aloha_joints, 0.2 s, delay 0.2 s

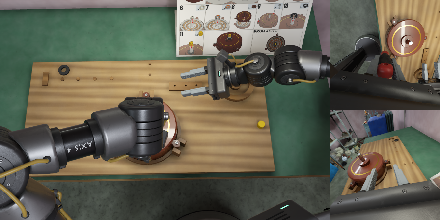R joints 89 38 -104 107 -10 4 -97, 564 -13 139, 23 89 -39, 97 -26 0, 46. L joints 137 22 -108 128 -63 34 73, 388 141 237, 0 0 -100, 83 -56 0, 33. Torso joints 696. Base. Camera 143 167 1088, 35 -10 -93, -27 -96 0
[2.389, 0.387, -1.885, 2.230, -1.104, 0.597, 1.268, 0.30, 1.554, 0.656, -1.811, 1.873, -0.176, 0.062, -1.691, 0.42, 0.696, 0.000, 0.000, 0.000]

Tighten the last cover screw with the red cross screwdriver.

[2.339, 0.246, -1.828, 2.109, -1.116, 0.603, 2.253, 0.00, 1.553, 0.656, -1.811, 1.873, -0.175, 0.062, -1.692, 0.42, 0.696, 0.000, 0.000, 0.000]
